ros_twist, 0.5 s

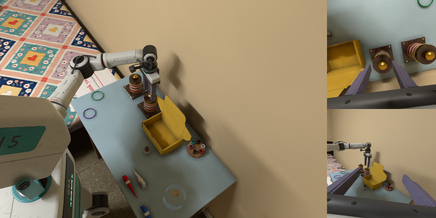R 394 -165 1126, 36 93 -7, 93 -36 0, 128. L 475 515 919, 0 0 -100, -34 94 0, 63. Base. Camera 346 -260 1871, 16 56 -81, 98 -18 7

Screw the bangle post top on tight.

right_twist: {linear: {x: 0.000, y: 0.000, z: 0.000}, angular: {x: 0.00, y: 0.00, z: 0.00}}
right_gripper: {position: 0.128}
left_twist: {linear: {x: -0.138, y: -0.088, z: 0.059}, angular: {x: -0.01, y: 0.00, z: 0.30}}
left_gripper: {position: 0.090}
cmd_vel: {linear: {x: 0.000, y: 0.000}, angular: {z: 0.000}}
